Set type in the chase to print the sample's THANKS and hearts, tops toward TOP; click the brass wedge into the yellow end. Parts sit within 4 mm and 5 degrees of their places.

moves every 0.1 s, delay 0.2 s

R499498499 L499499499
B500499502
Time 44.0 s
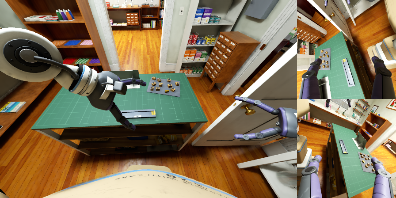C549 R583576296417538541525461588126t500426646i500574647e633563215 L489559298559577523478543413126t500575646i500426647e396507294 E502549

B499498506
B499496513
B498494520
B498491526
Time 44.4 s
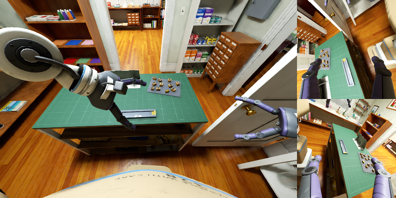C549 R583576296417538541526461588126t500426646i500574647e633563214 L489559298559577523478543413126t500575646i500426647e396507294 E502549

B497489533
B496487540
B496485546
B496484551
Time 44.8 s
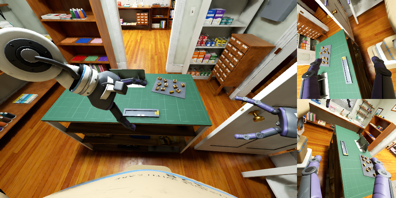C549 R583576296417538541526461588126t500426646i500574647e633563215 L489559298559577523478543413126t500575646i500426647e396507294 E502549

B495482557
L498499499 B495480563
R499499498 B495478567
B494476571
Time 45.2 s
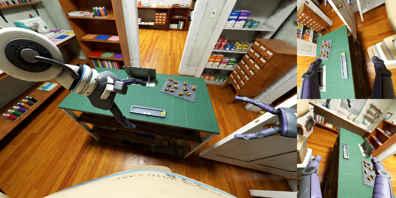C549 R583576297417538541525461588126t500426646i500574647e632562212 L489559298559577523478543413126t500575646i500426647e396507296 E502549

B494475576
B494474578
B494473582
B493472585
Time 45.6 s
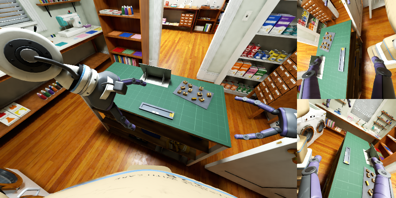C549 R583576296417537541525461588126t500426646i500574647e631563212 L489559298559577523478543413126t500575646i500426647e396507297 E502549

B493472586
B494472586
B494471588
B493471589
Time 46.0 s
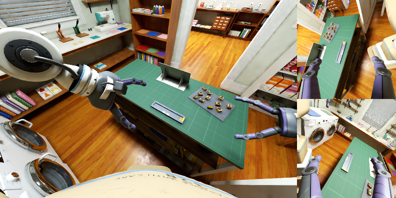C549 R583576296417538541525461588126t500426646i500574647e633562215 L489559298559577523478543413126t500575646i500426647e396507294 E502549

B493471589
B494471587
R498498499 B494471588
B494473584
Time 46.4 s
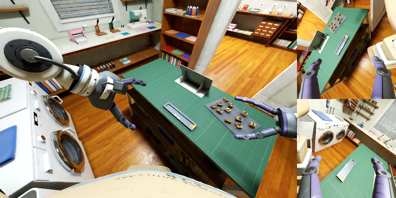C549 R583576297417538541525461588126t500426646i500574647e631562211 L489559298559577523478543413126t500575646i500426647e397507298 E502549

B494473583
B493473582
B494475577
B494476573
